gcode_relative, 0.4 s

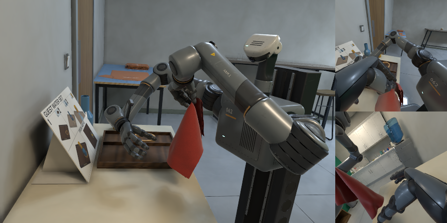R 434 -144 144, -69 64 -35, 68 73 0, 96, tips 17 -11 123, 29 104 124, 6 104 125, -18 104 121. L 322 -61 334, -64 -7 -76, -11 99 1, 0, tips 16 -38 124, 24 -50 125, 6 -49 125, -13 -48 121. Base. Camera 850 667 543, -49 -82 -28, -87 49 9

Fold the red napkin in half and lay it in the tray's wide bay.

T1 G91 G1 X-10.1 Y-2.0 Z-0.7 A0.1 B0.3 C-3.4 S96.0
T2 G91 G1 X0.2 Y0.6 Z-0.3 A0.1 B0.0 C9.9 S0.0
